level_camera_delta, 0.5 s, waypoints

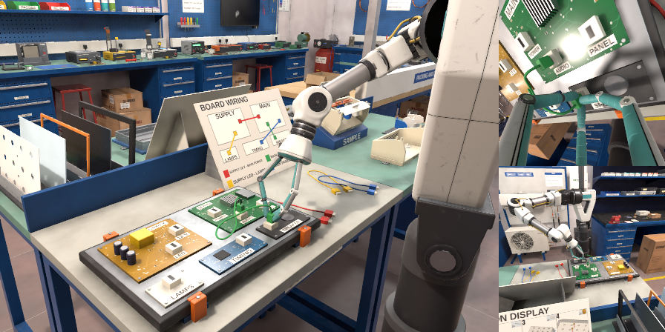R 69 456 824, -32 87 -37, 94 24 -24, 7, tips 0 -14 198, 1 1 194, -13 7 198. Base. Camera 1377, 1 37 93, 100 -2 0

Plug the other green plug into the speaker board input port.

R499508500500500499520t500525490i481488489m533482484 B500500500
